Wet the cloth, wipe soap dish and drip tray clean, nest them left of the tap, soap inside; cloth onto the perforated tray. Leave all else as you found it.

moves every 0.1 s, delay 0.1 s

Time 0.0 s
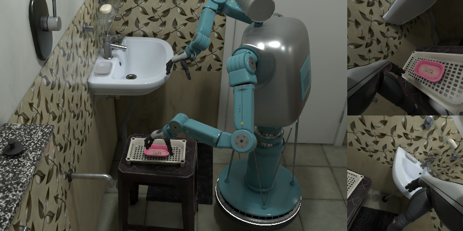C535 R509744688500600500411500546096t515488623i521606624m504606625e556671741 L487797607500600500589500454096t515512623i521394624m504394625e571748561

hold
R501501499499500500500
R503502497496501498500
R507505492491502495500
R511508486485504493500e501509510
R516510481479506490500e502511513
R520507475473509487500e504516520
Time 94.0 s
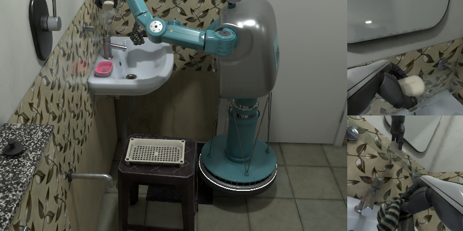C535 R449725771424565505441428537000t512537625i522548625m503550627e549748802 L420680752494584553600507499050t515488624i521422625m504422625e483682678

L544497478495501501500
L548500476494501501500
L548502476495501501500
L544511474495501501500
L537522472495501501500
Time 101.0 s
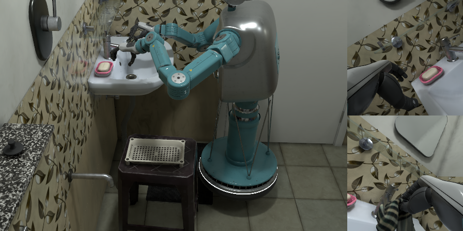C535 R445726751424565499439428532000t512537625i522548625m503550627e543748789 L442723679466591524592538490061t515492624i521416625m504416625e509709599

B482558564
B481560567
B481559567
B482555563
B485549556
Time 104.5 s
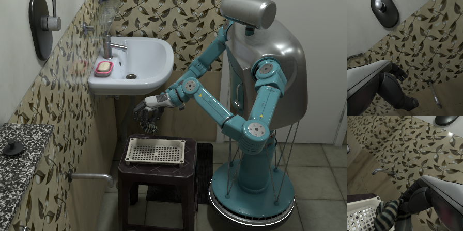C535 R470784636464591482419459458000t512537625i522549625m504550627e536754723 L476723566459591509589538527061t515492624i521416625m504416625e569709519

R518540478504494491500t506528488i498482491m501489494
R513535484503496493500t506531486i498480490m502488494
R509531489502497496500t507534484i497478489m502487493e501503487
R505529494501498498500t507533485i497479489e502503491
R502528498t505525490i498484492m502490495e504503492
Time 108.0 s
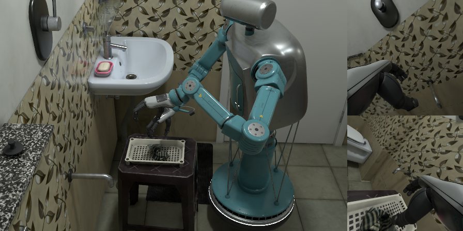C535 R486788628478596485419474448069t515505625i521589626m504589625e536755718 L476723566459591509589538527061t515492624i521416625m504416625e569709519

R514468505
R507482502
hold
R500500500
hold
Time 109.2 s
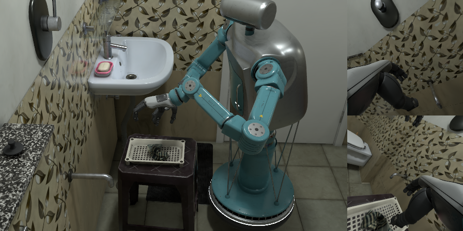C535 R492774630478597486419474448070t515504625i521589626m504590625e534754720 L476723566459591509589538527061t515492624i521416625m504416625e569709519

done
